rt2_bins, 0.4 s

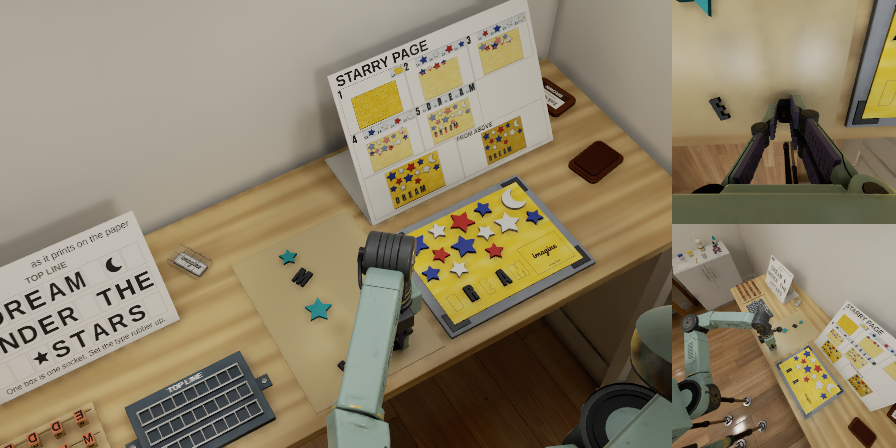R 617 50 885, 0 -2 -100, -24 -97 2, 15. Base. Camera 112 531 2147, 48 -36 -80, -65 -76 -5

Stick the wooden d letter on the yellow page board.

0 126 114 143 129 128 42 233 128 128 128
